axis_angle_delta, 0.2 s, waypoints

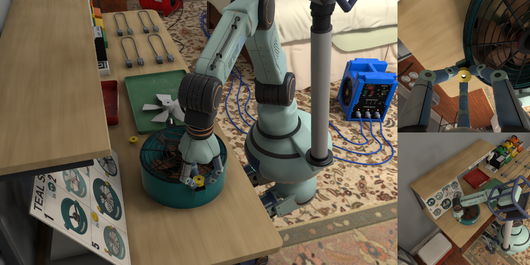R 353 366 122, 1 -1 -100, -82 -58 0, 22, tips 0 -19 146, 16 10 146, -17 10 146. Base. Camera 529 974 772, -22 -75 -62, -96 27 1

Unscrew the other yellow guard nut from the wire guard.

position: 0.0 0.0 0.0; rotation: 0.08 -0.02 1.00 0.9; gripper: 2.3; thumb: 0.0 -0.2 0.0; index: 0.2 0.1 0.0; middle: -0.2 0.2 0.0
base: 0.0 0.0 0.0
